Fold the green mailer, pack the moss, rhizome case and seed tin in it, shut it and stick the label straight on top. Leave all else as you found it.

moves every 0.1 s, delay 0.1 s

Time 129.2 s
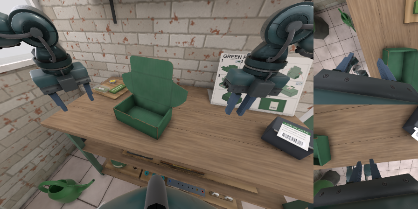C538 R561561313500600500599500483024e622523272 L434561324488598513571500571070e384508267 E500538

R500479500e500479500 L500479500e500478500
R500478500e500478500 L500478500e500478500
R500480500e500479499 L500480500e500479500
R500480500e500480499 L500480500e500480500
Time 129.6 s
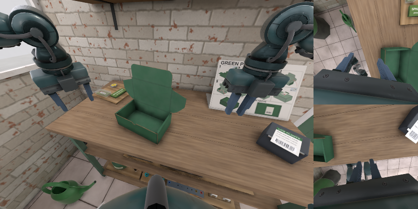C538 R561561313500600500599500483024e622523272 L434561324488598513571500571070e384508267 E500538

R500480500e500481500 L500481500e500480500
R500480500e500480500 L500480500e500480500
R500480500e500480500 L500480500e500480500
R500480500e500480500 L500480500e500480500
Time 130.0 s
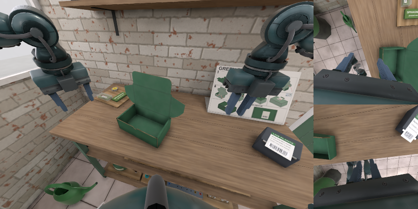C538 R561561313500600500599500483024e622522272 L434561323488598513571500571070e384507267 E500538

R500481500e500480500 L500481500e500480500
R500482500e500480500 L500481500e500481500
R500481500e500481500 L500481500e500481500
R500481500e500481500 L500481500e500481500
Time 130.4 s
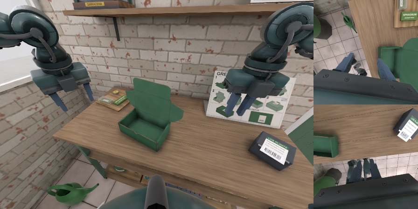C538 R561561313500600500599500483024e622522272 L434561323488598513571500571070e384508267 E500538

R500482500e501481500 L500483500e500481500
R500486500e501482500 L500486500e499482501
R500492500e501488500 L500492500e499488501
hold
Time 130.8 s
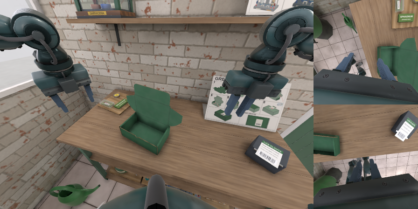C538 R561563313500600500599500483024e622523272 L434562324488598513571500571070e384508267 E500538

hold
hold
hold
hold
hold
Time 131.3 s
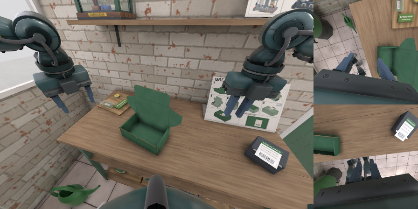C538 R561563313500600500599500483024e622522272 L434563323488598513571500571070e384508267 E500538

B500503497
B499507492
B499511487
B498514482
B498517478
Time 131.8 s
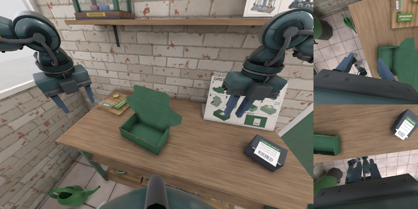C538 R561563313500600500599500483024e622522272 L433563323488598513571500571070e383508267 E500538

B498520474
B498524470
B498527466
B497530463
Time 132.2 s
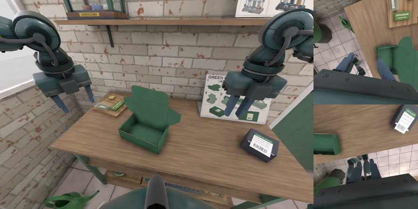C538 R561563313500600500599500483024e622522272 L433563323488598513571500571070e384508267 E500538

B497532460
B497534458
B497536455
B497537453
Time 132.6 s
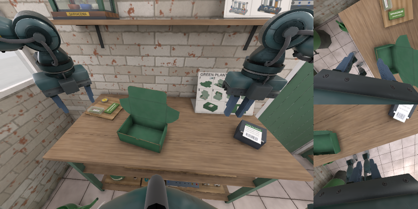C538 R561563313500600500599500483024e622522272 L434562324488598513571500571070e384508267 E500538

B497539451
B497540451
B497540451
B497539450
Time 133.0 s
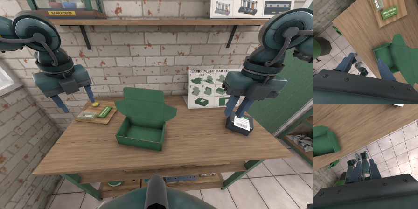C538 R561563313500600500599500483024e622522272 L434563324488598513571500571070e384508267 E500538

B497539450
B497539451
B497538453
B497536455
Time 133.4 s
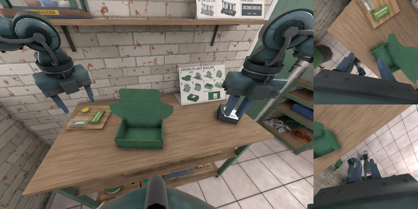C538 R561563313500600500599500483024e622522272 L434562324488598513571500571070e384508267 E500538

B497534457
B498532460
B498530463
B498527466
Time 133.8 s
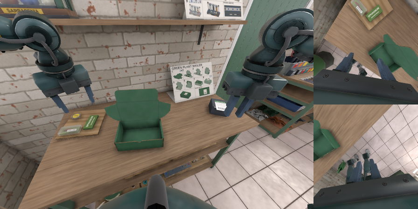C538 R561563313500600500599500483024e622522272 L434563324488598513571500571070e384508267 E500538

B497524469
B498521473
B498518478
L500500501 B499514482
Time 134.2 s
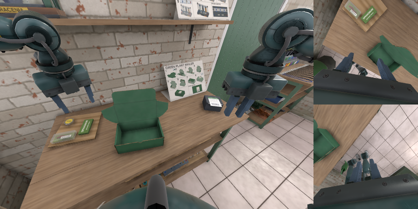C538 R561563313500600500599500483024e622522271 L434563323488598513571500571070e383508268 E500538

B499511487
B499507491
hold
hold
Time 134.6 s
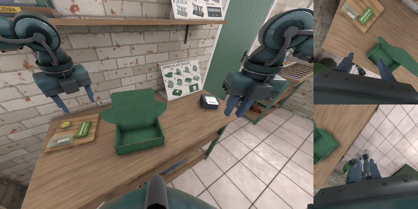C538 R561563313500600500599500483024e622522272 L434563324488598513571500571070e384508267 E500538

hold
hold
hold
E501500
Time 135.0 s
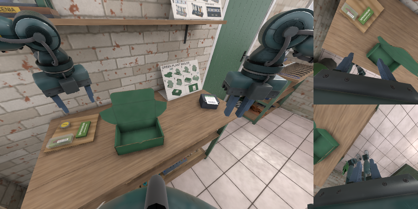C538 R561563313500600500599500483024e622522272 L433562324488598513571500571070e384508267 E500538

E515506
E541516
E569527
E583533
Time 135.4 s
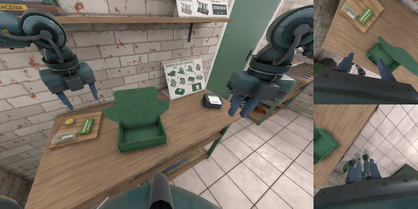C539 R565562310500600500597500478024e624522266 L439562327488598513575500567070e386507273 E503539

E575529
hold
hold
hold
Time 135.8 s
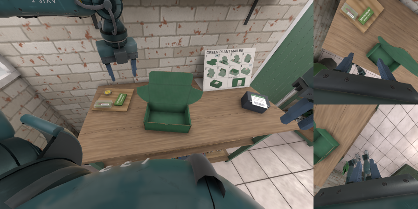C546 R587560287500600500586500449024e629519227 L471560342493598516591500541070e405505307 E521546

hold
hold
hold
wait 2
Le498510506
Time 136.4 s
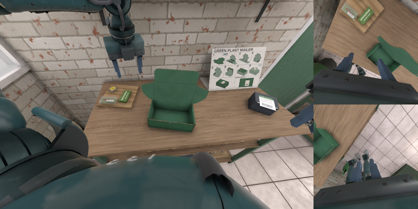C547 R588560285500600500584500446024e629519223 L474560343493598516592500538070e407505310 E523547

Le497518510
Le498519510
Le499519510
Le499520510
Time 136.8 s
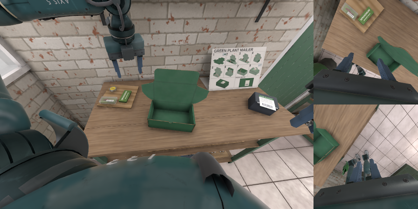C547 R588560285500600500584500446024e629519223 L474560343493598516593500538070e406510313 E523547

Le500517508
hold
hold
hold
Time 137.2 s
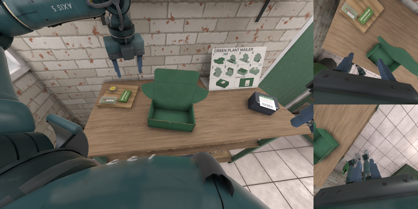C547 R588560285500600500584500446024e629519223 L474559343494598516593500538070e406517316 E523547

L498509523500503500510
L495518547501506500514
L492524558501507501500
L490525557501508501500
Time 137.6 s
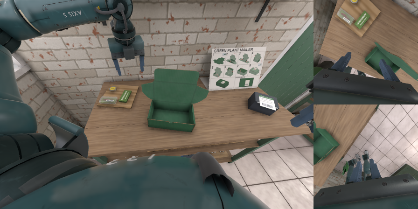C547 R588560285500600500584500446024e629519223 L473564356494598517594500533084e407519318 E523547

L488526555501509501500
L486529553501510500500
L483533550502511500500
L480537545502512500500
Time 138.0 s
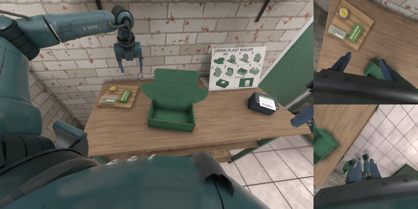C547 R588560285500600500584500446024e629519223 L468576378496598518598500520084e410525322 E523547

L474542535502513501500e497516502
L469545524502514501500e490516497
L465547508503514500500
L465546494502514500500
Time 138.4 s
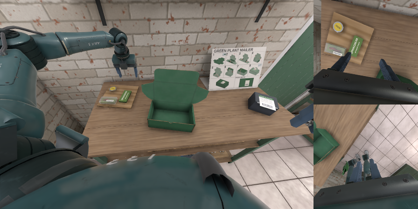C547 R588560285500600500584500446024e629519223 L457594392500598521600500501084e409532323 E523547

L468539483502512500500
L473532479501509500500
L482521483501506500500
L490512489500504500500
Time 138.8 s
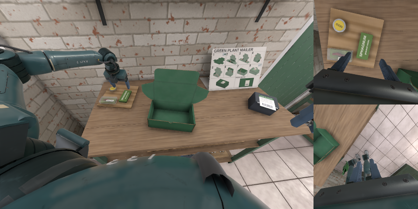C547 R588560285500600500584500446024e629519223 L445608386503597523599500487084e398539315 E523547

L496505495
L498502498
hold
hold
hold
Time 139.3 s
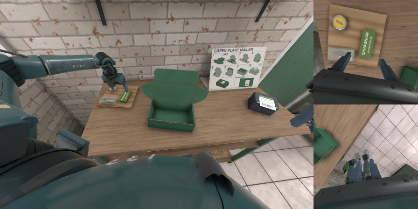C547 R588560285500600500584500446024e629519223 L442611383504597523599500483084e395540313 E523547

L501512508500499500500
L503524516500498500500
L504529520500498500500
L504526519501498500500
